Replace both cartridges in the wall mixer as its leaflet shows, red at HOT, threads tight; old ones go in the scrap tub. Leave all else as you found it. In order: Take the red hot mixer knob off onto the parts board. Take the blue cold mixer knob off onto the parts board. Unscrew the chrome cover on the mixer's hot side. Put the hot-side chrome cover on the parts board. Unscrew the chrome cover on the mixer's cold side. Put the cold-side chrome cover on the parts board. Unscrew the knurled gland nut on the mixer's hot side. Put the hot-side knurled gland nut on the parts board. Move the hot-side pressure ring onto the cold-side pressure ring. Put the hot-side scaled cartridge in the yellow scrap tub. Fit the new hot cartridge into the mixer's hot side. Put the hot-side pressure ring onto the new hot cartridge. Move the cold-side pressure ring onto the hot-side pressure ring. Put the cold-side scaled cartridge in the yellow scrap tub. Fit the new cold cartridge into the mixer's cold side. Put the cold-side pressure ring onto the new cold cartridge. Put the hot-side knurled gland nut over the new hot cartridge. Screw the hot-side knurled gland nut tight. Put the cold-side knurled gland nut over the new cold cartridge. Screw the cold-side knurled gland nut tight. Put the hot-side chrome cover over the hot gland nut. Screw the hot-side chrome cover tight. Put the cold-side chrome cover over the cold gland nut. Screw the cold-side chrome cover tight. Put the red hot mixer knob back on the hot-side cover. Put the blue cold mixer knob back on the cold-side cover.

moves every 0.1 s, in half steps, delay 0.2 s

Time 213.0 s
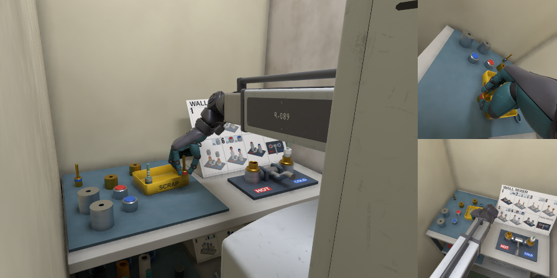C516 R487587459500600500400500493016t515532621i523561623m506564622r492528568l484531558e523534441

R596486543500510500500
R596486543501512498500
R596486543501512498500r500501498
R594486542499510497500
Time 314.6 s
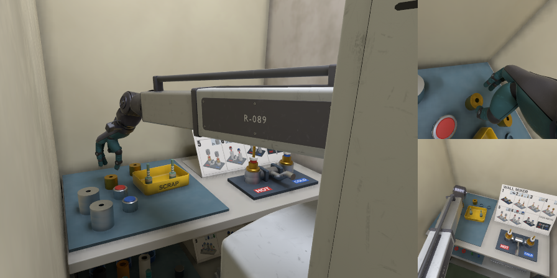C516 R424587467501600500413500550047t515516622i523579623m506578623r492532578l482532570e466534438

R502534501
R501536503t500501500m500498500
R502540501t500504500i500496500m500496500
R503538502
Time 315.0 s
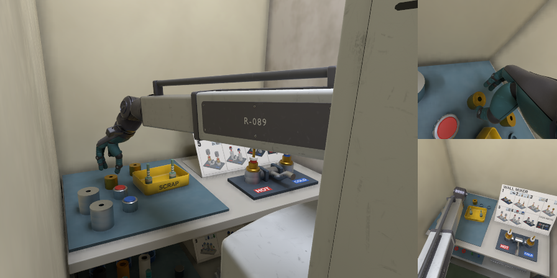C516 R424591467501600500413501550047t515516622i523579623m506578623r492532578l482532570e466538438

R503528502
R502520501t500502500i500497500m500498500
R502510501t500508498i500494499m500495499r500499497l501500498
Rt500501500i500499500m501500500r499500500l500500501
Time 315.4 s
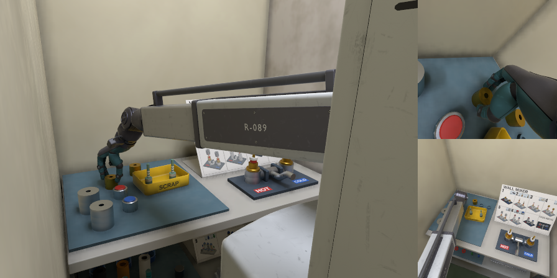C516 R425599467501600500413501550040t515520622i523575623m506575623r492532578l482532570e466544438

R502500501i500501500m500501500l500500501
Rt500504500i500497500m500498500r499500500l500500501
Rt501511498i499492499m499493499r500499496l501500497
Rt501516496i499490499m500490498l502499496
Rr501499496
